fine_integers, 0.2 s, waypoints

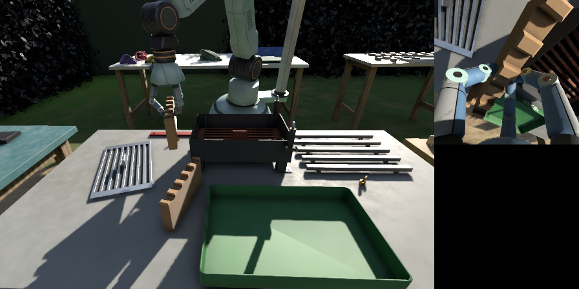R 345 -306 197, 0 1 -100, -6 100 1, 15, tips 0 -24 146, 6 10 141, -6 10 141. Base. Camera 996 -228 451, -86 8 -50, 10 99 -2
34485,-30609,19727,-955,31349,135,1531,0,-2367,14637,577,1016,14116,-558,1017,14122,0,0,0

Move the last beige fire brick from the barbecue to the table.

35428,-32420,15374,-1615,31283,-6,74,0,545,13051,-1053,-579,12554,1080,-580,12556,-1,-1,0
